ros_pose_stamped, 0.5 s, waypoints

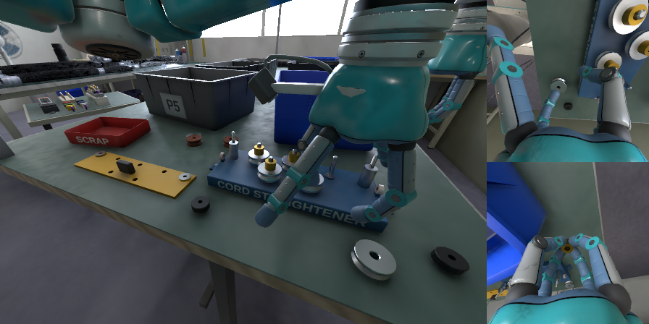R 586 -151 100, 0 1 -100, -91 -42 0, 10, tips 0 -12 122, 11 0 122, 0 12 122, -13 0 122. L 339 -6 75, -1 -1 -100, 65 76 -1, 45, tips 0 29 123, 94 0 110, 0 -29 123, -96 0 108. Base. Head 22 32. Camera 161 33 211, 78 31 -54, 37 -93 0
right_pose: {position: {x: 0.5863, y: -0.1506, z: 0.1004}, orientation: {x: -0.843, y: 0.537, z: 0.003, w: 0.004}}
right_gripper: {position: 0.0103}
right_thumb: {thumb_x: 0.0000, thumb_y: -0.0120, thumb_z: 0.1222}
right_index: {index_x: 0.0109, index_y: 0.0000, index_z: 0.1223}
right_middle: {middle_x: 0.0000, middle_y: 0.0117, middle_z: 0.1225}
right_ring: {ring_x: -0.0129, ring_y: 0.0000, ring_z: 0.1218}
left_pose: {position: {x: 0.3389, y: -0.0057, z: 0.0751}, orientation: {x: -0.344, y: -0.939, z: 0.006, w: 0.003}}
left_gripper: {position: 0.0453}
left_thumb: {thumb_x: 0.0000, thumb_y: 0.0294, thumb_z: 0.1231}
left_index: {index_x: 0.0943, index_y: 0.0000, index_z: 0.1103}
left_middle: {middle_x: 0.0000, middle_y: -0.0293, middle_z: 0.1233}
left_ring: {ring_x: -0.0964, ring_y: 0.0000, ring_z: 0.1084}
base: {forward: 0.0000, left: 0.0000, turn_left: 0.000}
head: {pan: 0.378, tilt: 0.566}

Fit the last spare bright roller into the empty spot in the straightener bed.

right_pose: {position: {x: 0.5853, y: -0.1506, z: 0.1001}, orientation: {x: -0.841, y: 0.541, z: 0.004, w: 0.001}}
right_gripper: {position: 0.0000}
right_thumb: {thumb_x: 0.0000, thumb_y: 0.0083, thumb_z: 0.1082}
right_index: {index_x: -0.0170, index_y: -0.0010, index_z: 0.1013}
right_middle: {middle_x: 0.0000, middle_y: -0.0172, middle_z: 0.1015}
right_ring: {ring_x: 0.0131, ring_y: -0.0010, ring_z: 0.1038}
left_pose: {position: {x: 0.3206, y: -0.0625, z: 0.0531}, orientation: {x: -0.334, y: -0.943, z: 0.008, w: 0.002}}
left_gripper: {position: 0.0451}
left_thumb: {thumb_x: 0.0000, thumb_y: 0.0287, thumb_z: 0.1232}
left_index: {index_x: 0.0968, index_y: 0.0000, index_z: 0.1079}
left_middle: {middle_x: 0.0000, middle_y: -0.0300, middle_z: 0.1234}
left_ring: {ring_x: -0.0964, ring_y: 0.0000, ring_z: 0.1085}
base: {forward: -0.0008, left: 0.0001, turn_left: -0.001}
head: {pan: 0.372, tilt: 0.564}
